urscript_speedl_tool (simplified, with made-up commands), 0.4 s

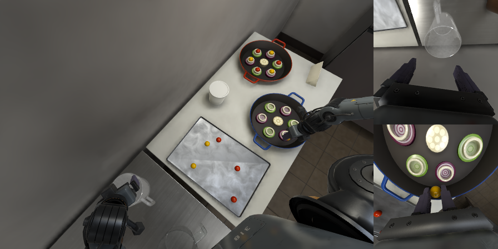R 509 806 250, 0 100 0, 98 0 18, 27. L -219 602 5, -24 91 34, -82 0 -58, 94. Base. Head -35 69. Camera 1894, 0 93 37, 100 0 0

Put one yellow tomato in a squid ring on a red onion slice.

right: speedl(in_tool([0.027, 0.072, 0.017, 0.00, 0.00, 0.00]), a=5)
right: rq_move(183)
left: speedl(in_tool([0.000, 0.000, 0.000, 0.00, 0.00, 0.00]), a=5)
left: rq_move(0)
set_base([0.000, 0.000, 0.000])
set_head([0.00, 0.00])
